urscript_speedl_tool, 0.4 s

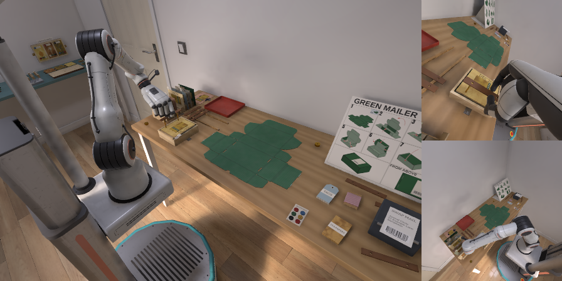R -301 640 1080, 6 100 1, 72 -4 -69, 5, tips 24 47 155, 26 82 157, 9 64 89, -15 61 79, -31 60 72. Base. Camera 749, -6 60 80, 99 10 0

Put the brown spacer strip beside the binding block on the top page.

speedl(in_tool([0.002, -0.017, 0.014, -0.03, 0.04, -0.01]), a=5)
rq_move(255)
set_thumb([0.000, 0.000, 0.000])
set_index([0.000, 0.000, 0.000])
set_middle([0.000, 0.000, 0.000])
set_ring([0.000, 0.000, 0.000])
set_little([0.000, 0.000, 0.000])
set_base([0.000, 0.000, 0.000])
